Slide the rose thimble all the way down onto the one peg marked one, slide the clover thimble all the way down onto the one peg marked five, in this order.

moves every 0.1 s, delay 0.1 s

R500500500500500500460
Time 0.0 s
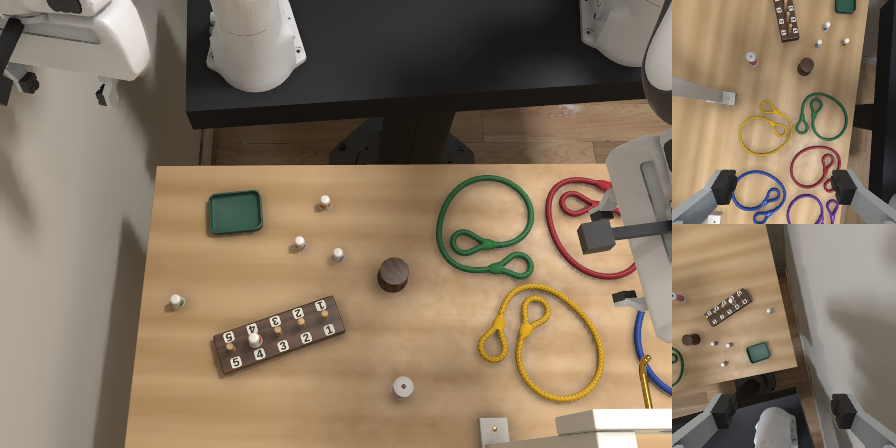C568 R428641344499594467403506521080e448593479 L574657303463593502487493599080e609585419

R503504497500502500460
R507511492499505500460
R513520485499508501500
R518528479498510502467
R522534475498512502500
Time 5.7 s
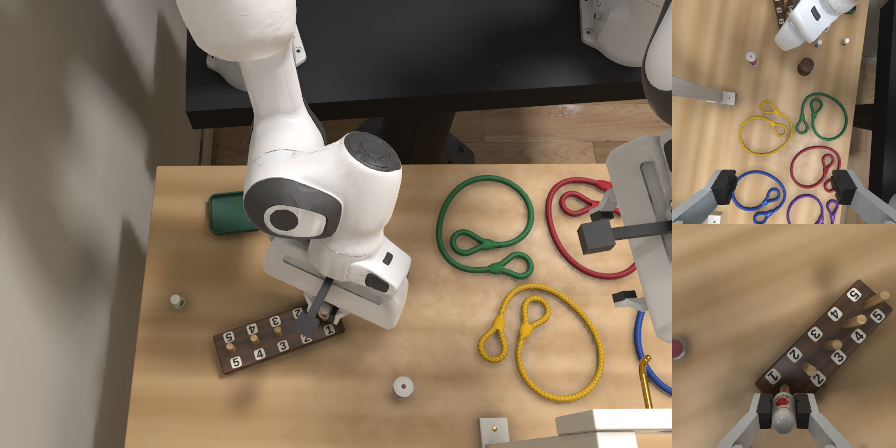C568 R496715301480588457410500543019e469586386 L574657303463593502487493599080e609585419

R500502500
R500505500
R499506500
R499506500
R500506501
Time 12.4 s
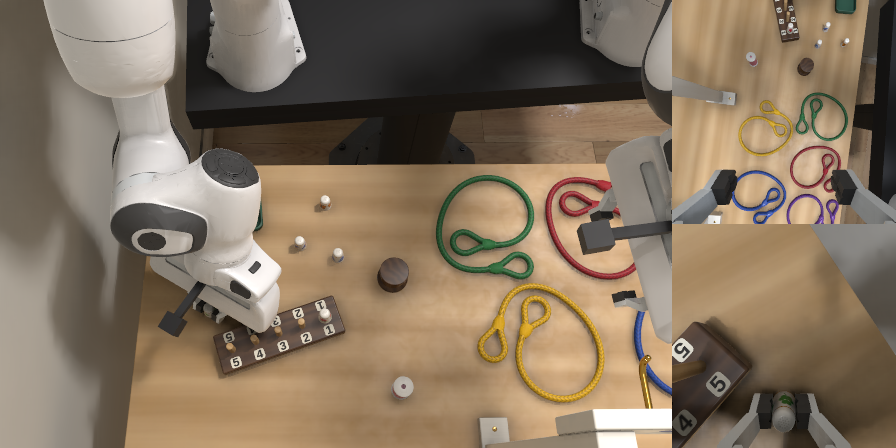C568 R452727304477589460413500550019e454592379 L574657303463593502487493599080e609585419

R500483500500501500500
R502472498500502500500
R504467494500503500500
R510469483499504500500
R516477474499504500500
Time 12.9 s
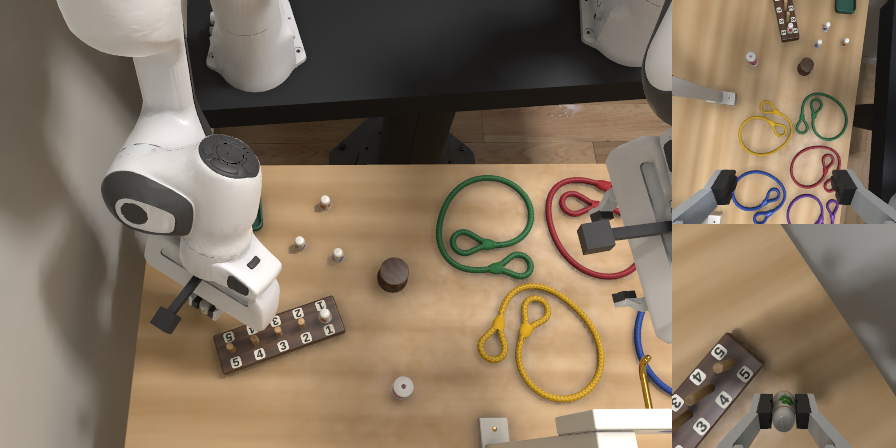C568 R454713301476589461415500553018e458585388 L574657303463593502487493599080e609585419

R519491470500504500500
R518502472500503500500
R512510480499502500500
R506511490
R502507497499500500500
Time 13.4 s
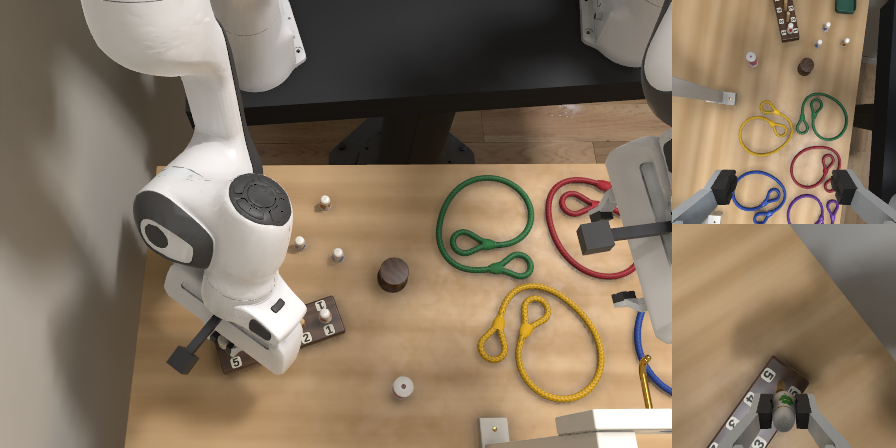C568 R461714289474589463418500558018e460588382 L574657303463593502487493599080e609585419

hold
hold
R500500500
R500501500
R500503500
R500505500
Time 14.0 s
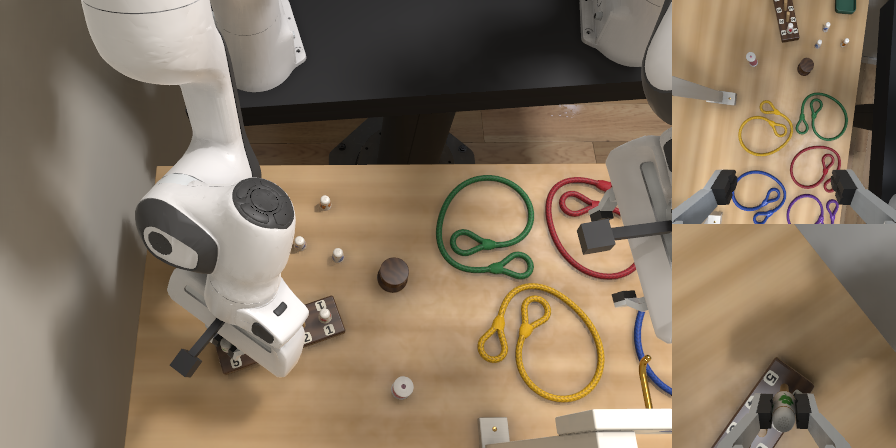C568 R462715289474589463418500557018e460589381 L574657303463593502487493599080e609585419

R500505500
R500505500
R500505500
R500506500
R500506500
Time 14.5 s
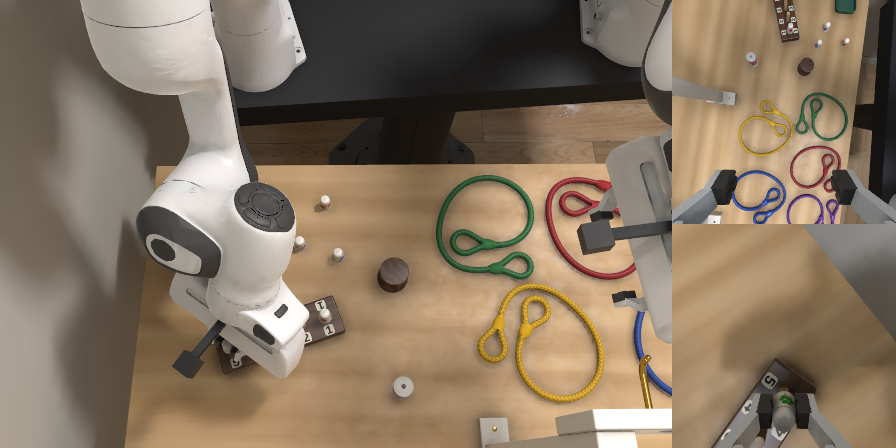C568 R462718289474589463418500558018e460590380 L574657303463593502487493599080e609585419

R500506500
R500505500
R500505500
R500506500
R500506500
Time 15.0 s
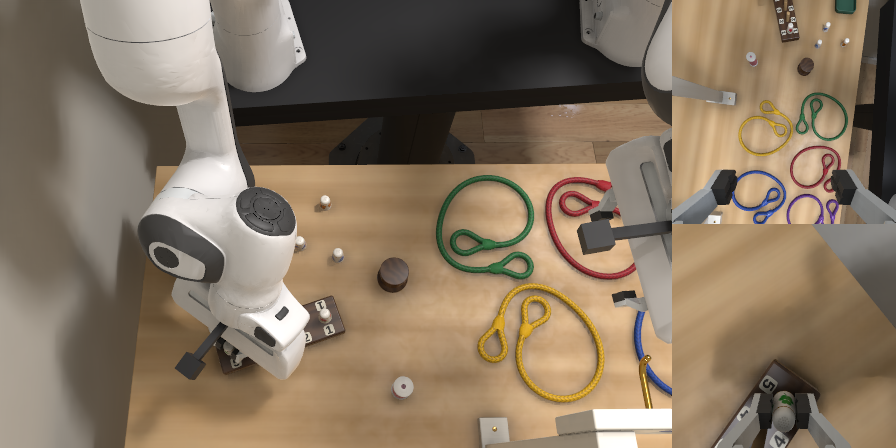C568 R462721289474589463418500557018e460592378 L574657303463593502487493599080e609585419

R500506500
R500505500
R500500500
hold
hold
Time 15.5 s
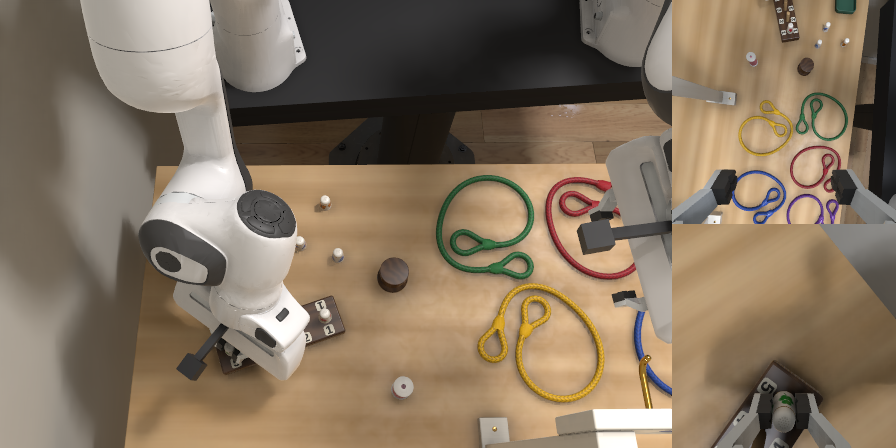C568 R462723289474589463418500557018e460593376 L574657303463593502487493599080e609585419

hold
hold
hold
R500500500500500500512
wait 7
R500492500
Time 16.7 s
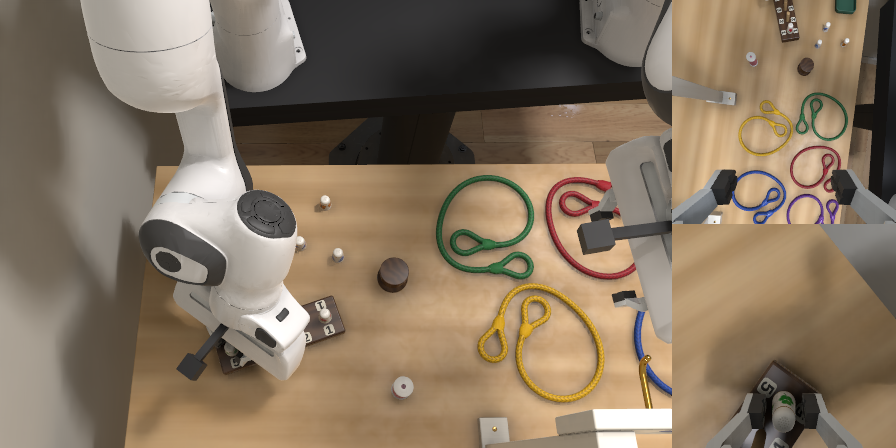C568 R462723289474589463418500557030e460593376 L574657303463593502487493599080e609585419

R500483501
R500472505
R500467511
R500464519
R500466527
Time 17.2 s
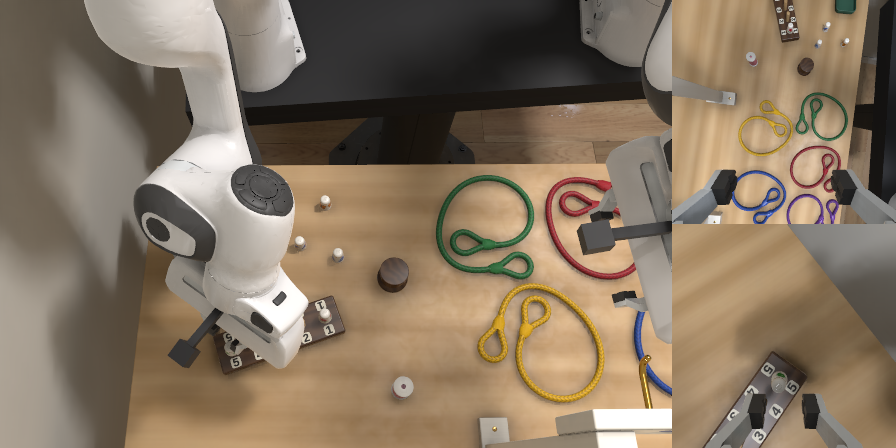C568 R462710292474589462418500557030e460586385 L574657303463593502487493599080e609585419

R500470529
R500475527
R500483520
R500489513
R500495506
